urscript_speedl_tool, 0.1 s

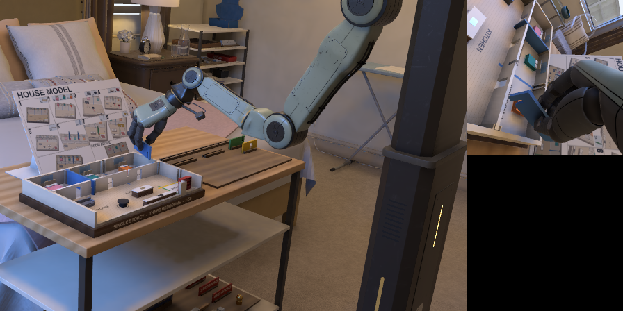R -232 540 1754, -25 90 36, -84 -1 -55, 1, tips 20 47 149, 31 67 150, 9 67 150, -13 52 67. Base. Camera 658, 3 30 95, 100 -10 0

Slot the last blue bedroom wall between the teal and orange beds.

speedl(in_tool([0.050, 0.198, -0.022, -0.31, 0.01, -0.62]), a=5)
rq_move(255)
set_thumb([0.000, 0.000, 0.000])
set_index([0.000, 0.000, 0.000])
set_middle([0.000, 0.000, 0.000])
set_ring([0.000, 0.000, 0.000])
set_base([0.000, 0.000, 0.00])
